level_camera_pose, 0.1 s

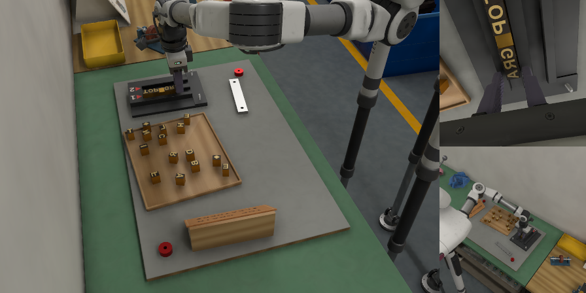R -137 715 1020, 0 100 1, -22 -1 97, 28. Base. Camera 772, -2 68 73, 100 3 0
R466679505500600501478499597028 B500500500

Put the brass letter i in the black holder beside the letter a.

R465675503500600501483499599028
